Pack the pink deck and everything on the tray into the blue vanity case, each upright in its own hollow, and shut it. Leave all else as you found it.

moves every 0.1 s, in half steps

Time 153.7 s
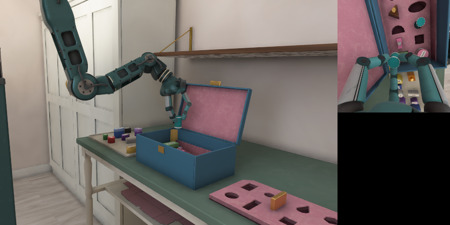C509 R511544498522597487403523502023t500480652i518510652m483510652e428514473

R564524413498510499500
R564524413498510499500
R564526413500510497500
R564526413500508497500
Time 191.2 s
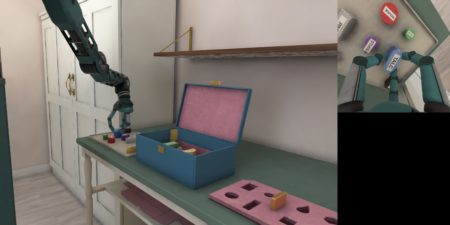C509 R440573564480598494426489567036t500474653i524514653m477513653e424494519

Rt500502499i498499499m503498499
Rt500505497i494496497m507496496
Rt500509496i490494495m511494494
Ri489494496m511494495
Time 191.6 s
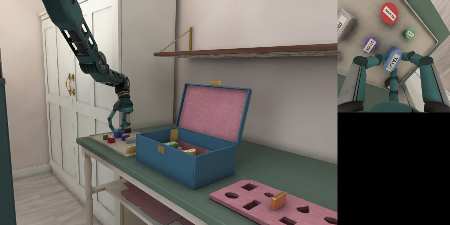C509 R440573564480598494426489567034t500474652i522513652m479512652e424494519

R500498500i491495496
R501482498
R505464493500498500500m509495496
R514452480503490502500i492495497
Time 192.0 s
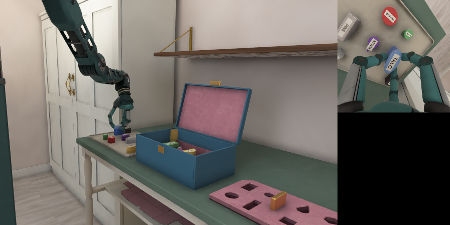C509 R441568563480598494425489566033t500474652i522512651m479512652e423496517

R524448466508484503500
R533456450513478502500
R541466436518476498500
R548470421519482494500
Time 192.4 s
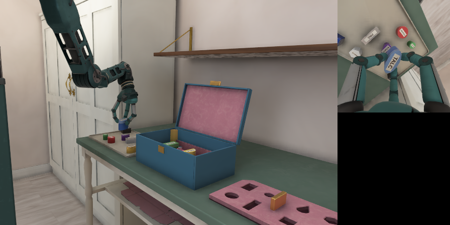C509 R449559552480598501416482552033t500474652i522513651m479512652e423506501

R555470416517490490500
R556470417511496488500
R556470417504502488500
R556472417501504488500
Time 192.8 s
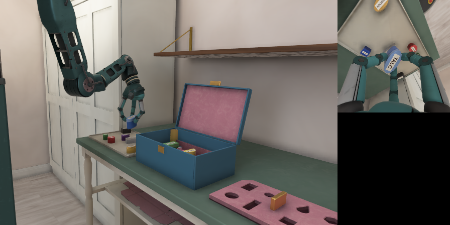C509 R461553533488599508414486549033t500474652i522513651m479512652e422513484

R558472418497506490500t500510496i492494496m508494496
R558472418493508493500i492494496m508494496
R556470417490510493500i492494497m508494497
R556470417489510495500i493494497m508493496
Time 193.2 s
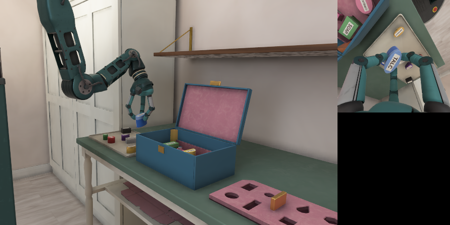C509 R474547515494600504417493555033t500475652i522512651m479512652e422515477

R558472418490512497500i493494497m508493496
R559478420490516503500i492494496m508493496
R558484418489518509500i492494497m508493497
R558496418490522515500i492494497m508493497
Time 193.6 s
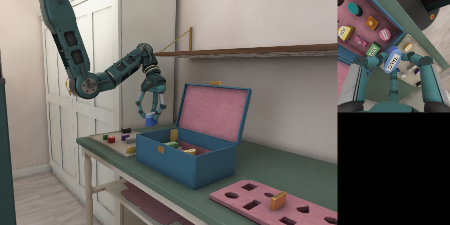C509 R486542497490599498424493565033t500475652i522513651m479512652e429514476

R559510420490524517500i493494497m508493496
R559520420494520515500i493493497m508493496
R558526418496514509500i493493497m508493496
R558530418498508503500i493493496m508493496
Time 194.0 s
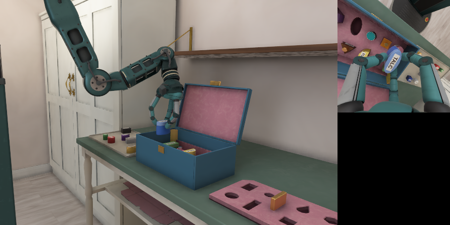C509 R497546482479598497434489574033t500475652i522513652m479512652e440511474

R556530417i493493496m508493496
R556530417500502497500i493493496m508493496
R557534420500502497500i493493497m508493496
R553542429i493493497m508493496
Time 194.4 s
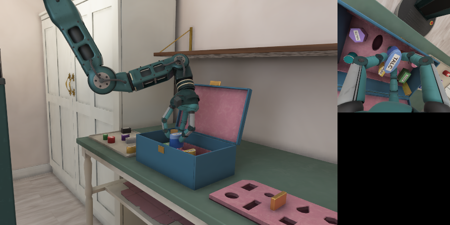C509 R509553464478598497436488576033t500475652i522512651m479512652e447508468

R542548441i493493497m508493496
R525548464i493493497m508492496
R513544485i493493497m508492496
R505526496i493493497m507492496
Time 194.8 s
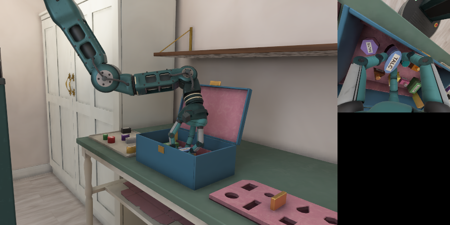C509 R516564454479598497436488576033t500475652i522513651m479512652e451506465

R500508500i493493497m507492496
Ri493493497m507492496
Ri493493497m507492496
R502500501i493493497m507492496
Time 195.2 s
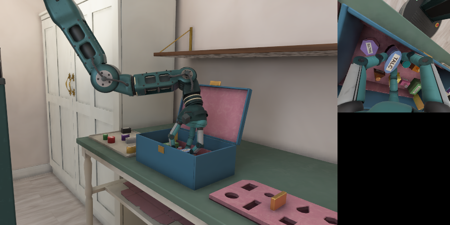C509 R516565454479598497436489576033t500475652i522513652m479512652e450507465

R502506501496502499500i493493497m507492496
R502510504494500498500i493493497m507492496
R502512504i493493497m507492496
R502512501498500499500i493493497m507492496
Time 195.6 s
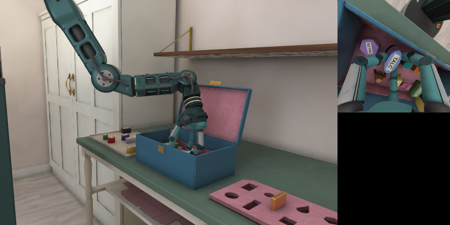C509 R516567455480598494436492576033t500475652i522513652m479512652e450506466

R500510500i494493497m507492496
R500510500i494493497m507492497
R500514500i494493497m507492497
R500514500i494493497m507492497
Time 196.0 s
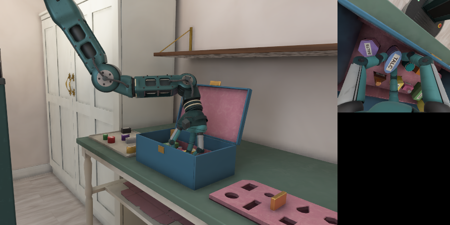C509 R516570455480598494436492576033t500475652i522513652m479512652e451506466

R500512500i494493497m507492496
R498512499i494493497m507492496
Ri494493497m507492496
R500502500i494493497m507492496
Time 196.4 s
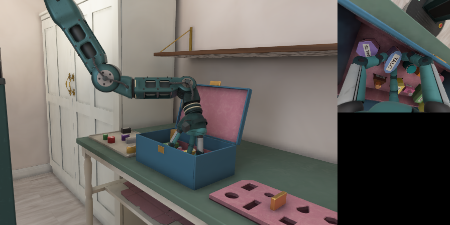C509 R516572455480598494436492577033t500475652i522513652m479512652e451506466

Ri494492497m507492496
Ri494492497m507492496
Rt500508497i495494498m505494497
R500500500t500503499i498498499m502498499
R500502500t500499500i501500500m499500500
R500500500t500499500i501501500
R500494500t500498500i502501500m498501500
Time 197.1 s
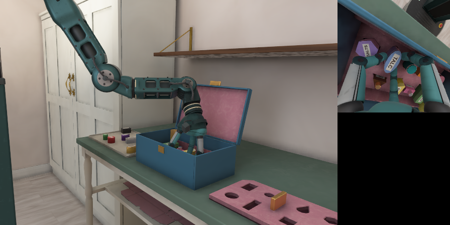C509 R516572455480598494436492576036t500473653i523513652m478513652e451506466

R499480502i502501500
R495466507500498500500t500499500
R488452524500494500500m498501500
R480444545503488500500t500499500
